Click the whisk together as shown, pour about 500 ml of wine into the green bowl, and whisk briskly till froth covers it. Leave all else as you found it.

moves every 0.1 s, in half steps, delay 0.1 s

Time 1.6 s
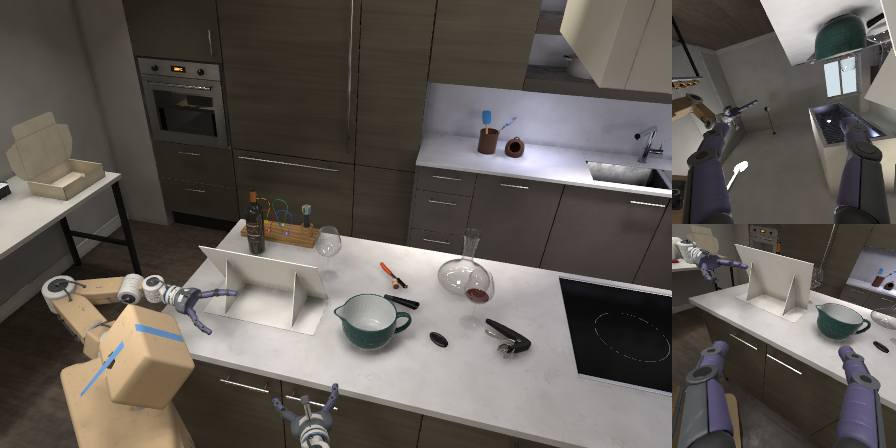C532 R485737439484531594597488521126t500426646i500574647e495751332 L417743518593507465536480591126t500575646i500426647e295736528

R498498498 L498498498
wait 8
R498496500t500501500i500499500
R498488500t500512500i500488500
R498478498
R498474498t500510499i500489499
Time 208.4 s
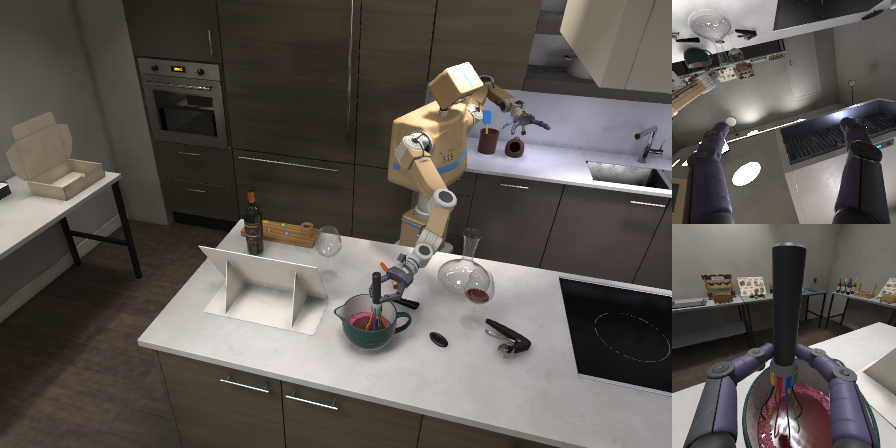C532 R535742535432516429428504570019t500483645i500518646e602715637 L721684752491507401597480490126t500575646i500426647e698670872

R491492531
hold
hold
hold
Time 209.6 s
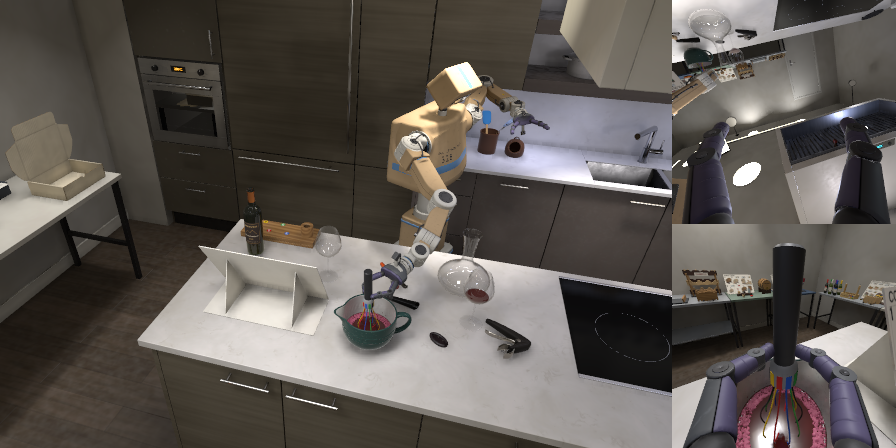C532 R531742540426517435434499575019t500483645i500518646e603715637 L721684752491507401597480490126t500575646i500426647e699670872

R545496475495484495500
R520496402476458490500
R421500451484482500500
R349498541499518512500
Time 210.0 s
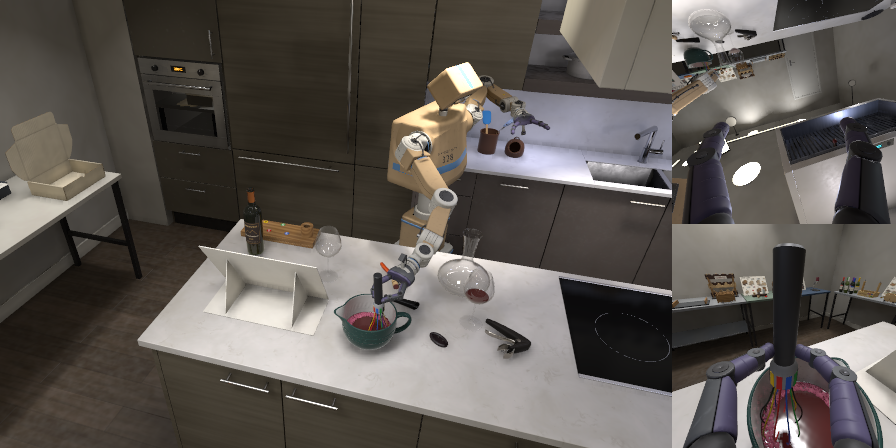C532 R537742532436516425425506566019t500483645i500518645e604714637 L722684753491507401598480490126t500575646i500426647e698670872

R457496599521536509500
R611496597531532499500
R635490502506496491500
R562492391474456488500
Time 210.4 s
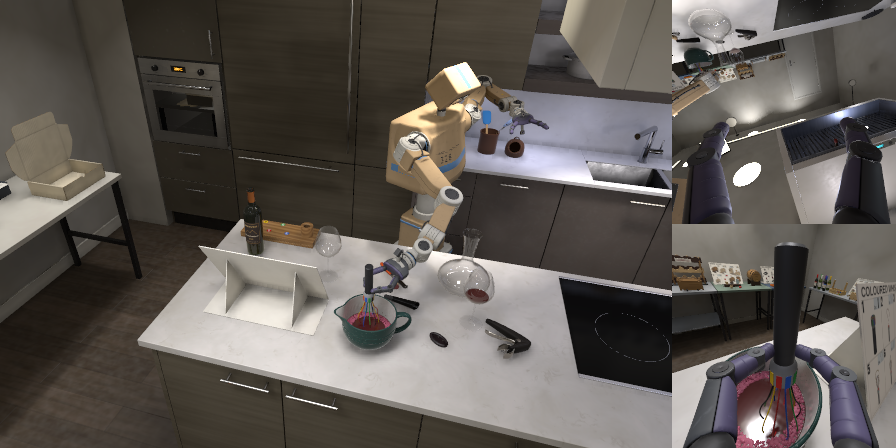C532 R537742548423522440438494578019t500483645i500518645e611713640 L721684752491507401597480490126t500575646i500426647e698670872

R444502403472466496500
R340502500492506508500e405524476
R400498580514532511500e508496502
R564494613530538503500e621458534
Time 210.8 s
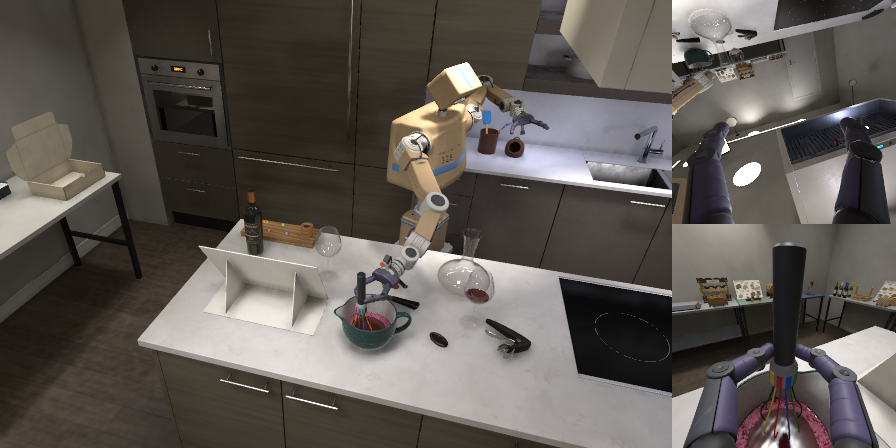C532 R520742538428514432432502573019t500483645i500518646e596717636 L720684752491507401597480490126t500575646i500426647e698670872

R646492544518510494500
R593490427486468491500
R491500379469456491500
R378504458483488502500
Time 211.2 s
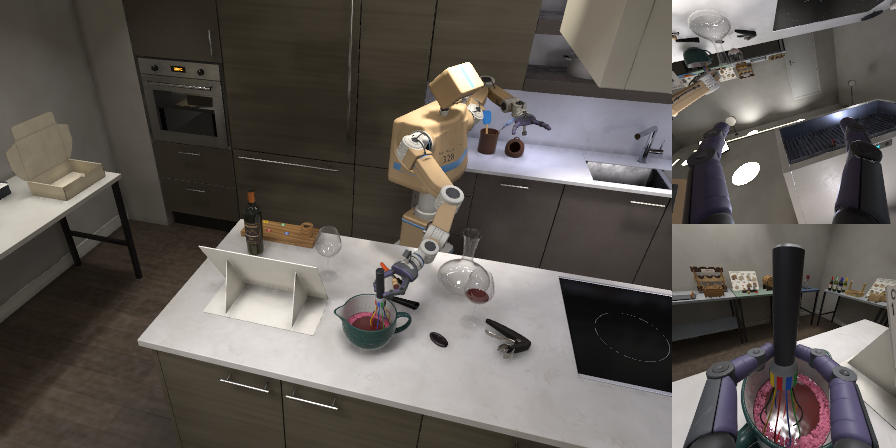C532 R541741537432517429428503569019t500483645i500518645e609713639 L723685753491507401598481490126t500575646i500426647e699670872

R356500555506524512500
R501494605525538508500
R633492582527526498500
R620490476498486491500
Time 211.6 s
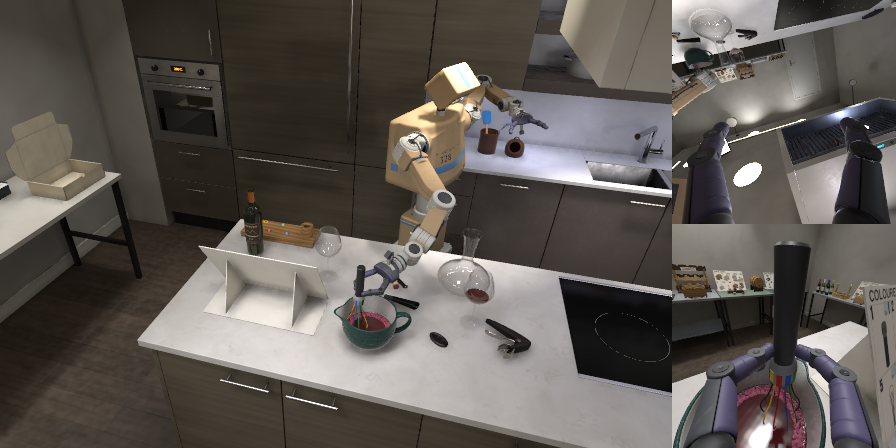C532 R530743547423520440438495578019t500483645i500518645e604716638 L720684752491507401597480490126t500575646i500426647e698670872

R540496378472452487500
R420504418476472497500
R335502520496512509500e421520480
R434496590518534510500e537488509
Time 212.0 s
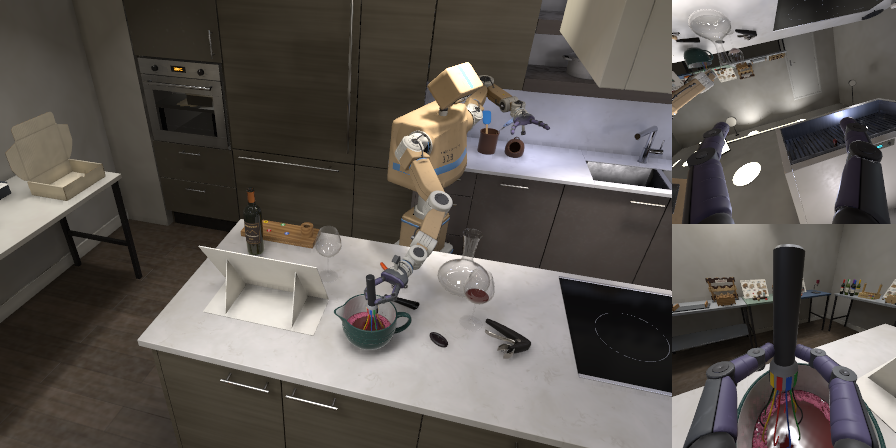C532 R529742534433514427427505568019t500483645i500518645e599716636 L721684752491507401597480490126t500575646i500426647e698670872

R596494608533536501500e633454537
R643490521512502492500e588468526
R577490405478462489500e466506486
R468500388471460493500
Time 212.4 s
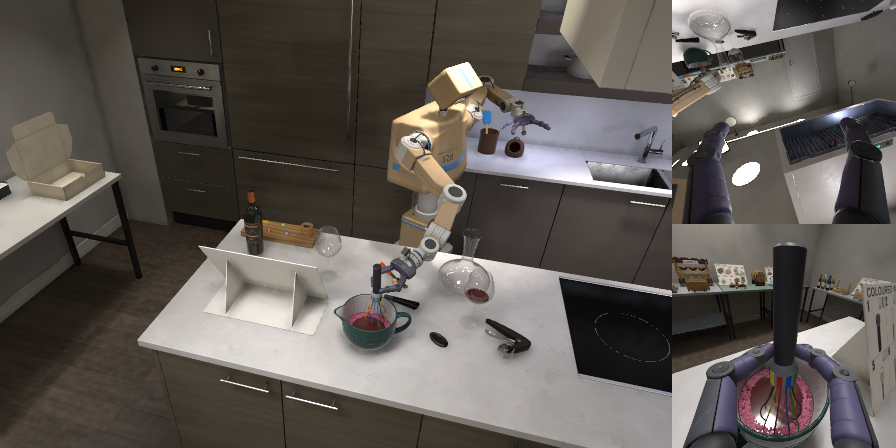C532 R540741544426521436434498575019t500483645i500518645e613712641 L723685753491507401598481490126t500575646i500426647e699670872

R360504476487494505500
R376500566510526510500
R535494608528538504500
R643490566523520497500
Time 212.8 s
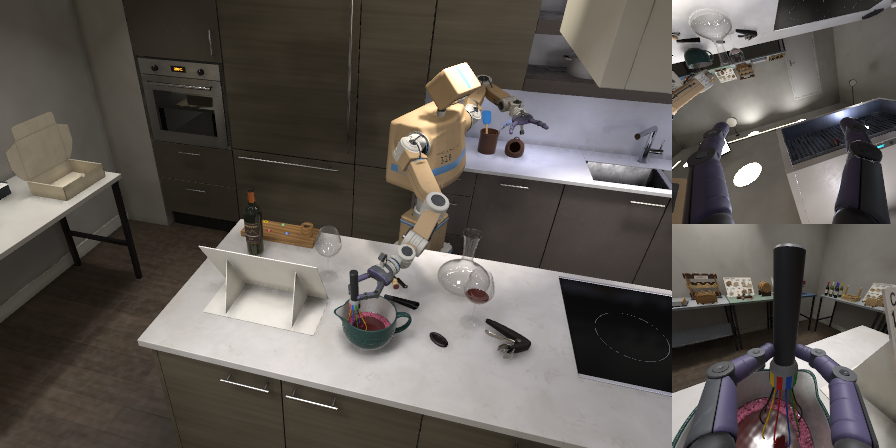C532 R521743542425517436435498576019t500483645i500518645e598717636 L719684752491507401597480490126t500575646i500426647e698670872

R610490449492478490500
R518500375470454489500
R399504438480480499500
R342502536499516512500e438518486
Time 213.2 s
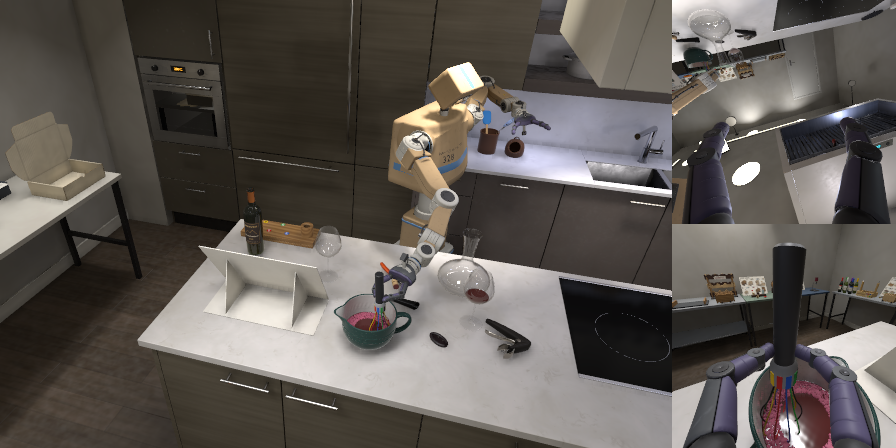C532 R537742533435515426426506567019t500482645i500518645e604715637 L722685752491507401598480490126t500575646i500426647e699670872

R468494595521534509500e558482513
R617492599531532499500
R635488500506494491500
R561494387474456488500
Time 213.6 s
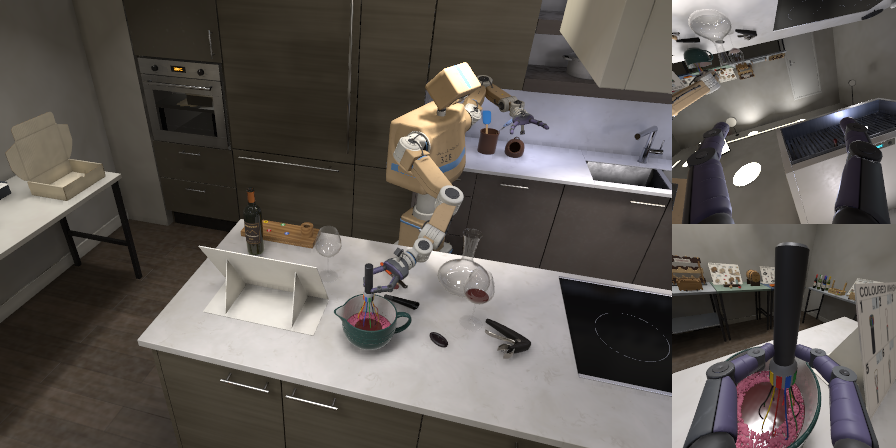C532 R537742548423522440438494578019t500483645i500518645e611713640 L722684753491507401598480490126t500575646i500426647e698670872

R446504397472466496500
R342504499492504508500
R404498579514530511500
R575492610530538503500
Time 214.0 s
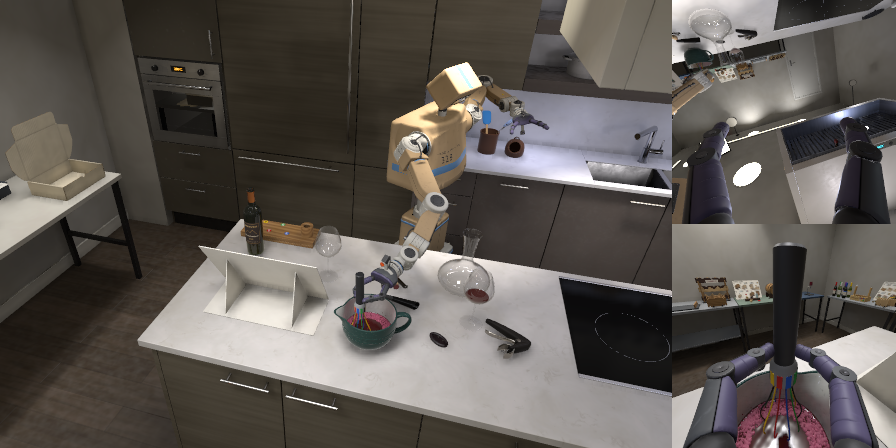C532 R520742538428514432431502573019t500483645i500518645e596717636 L720684752491507401597480490126t500575646i500426647e698670872

R645490539516510493500e606456529
R590490414482464490500e478494487
R499500399475466492500e423518470
R446502492498502502500
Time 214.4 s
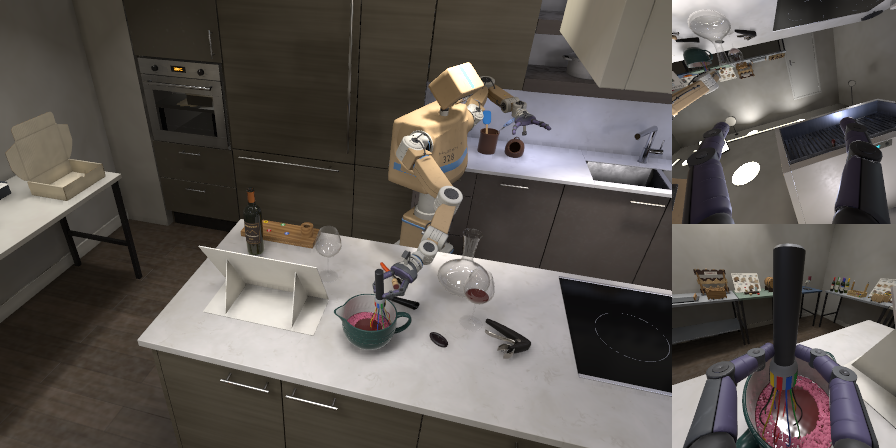C532 R540741536432517429428503569019t500483645i500518645e608713638 L723685753491507401598481490126t500575646i500426647e699670872

R454498541509518506500
R487492532
hold
hold
